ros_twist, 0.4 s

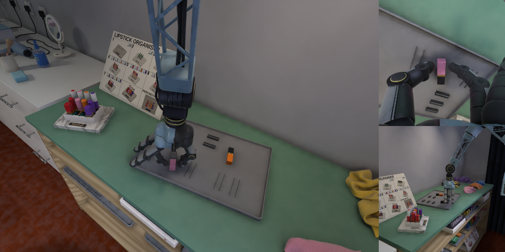R 607 -209 46, 0 2 -100, -43 90 2, 27, tips 0 -27 176, 30 123 158, 0 24 178, -30 125 157. Camera 224 -422 581, 70 30 -65, 45 -89 8

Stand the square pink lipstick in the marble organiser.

twist: {linear: {x: 0.000, y: 0.000, z: -0.025}, angular: {x: 0.00, y: 0.00, z: 0.00}}
gripper: {position: 0.027}
thumb: {thumb_x: 0.000, thumb_y: 0.000, thumb_z: 0.000}
index: {index_x: 0.000, index_y: 0.000, index_z: 0.000}
middle: {middle_x: 0.000, middle_y: 0.000, middle_z: 0.000}
ring: {ring_x: 0.000, ring_y: 0.000, ring_z: 0.000}
